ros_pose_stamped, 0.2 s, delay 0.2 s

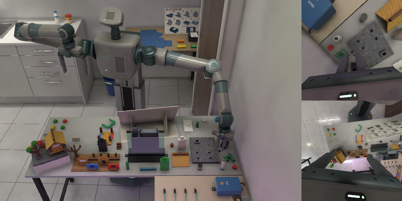R 425 -121 584, 0 0 -100, 0 100 0, 128. L 380 789 107, 0 0 -100, -26 -97 0, 24. Base. Camera 1647 698 1491, -74 -22 -63, -26 96 -2
right_pose: {position: {x: 0.4250, y: -0.1207, z: 0.5843}, orientation: {x: 0.000, y: -1.000, z: -0.001, w: 0.001}}
right_gripper: {position: 0.1280}
left_pose: {position: {x: 0.3803, y: 0.7890, z: 0.1071}, orientation: {x: 0.992, y: -0.130, z: 0.000, w: 0.001}}
left_gripper: {position: 0.0240}
base: {forward: 0.0000, left: 0.0000, turn_left: 0.000}

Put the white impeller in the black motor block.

right_pose: {position: {x: 0.4251, y: -0.1209, z: 0.5843}, orientation: {x: 0.000, y: -1.000, z: -0.001, w: 0.001}}
left_pose: {position: {x: 0.3174, y: 0.8071, z: 0.1080}, orientation: {x: 0.954, y: -0.301, z: -0.004, w: 0.002}}
left_gripper: {position: 0.0145}
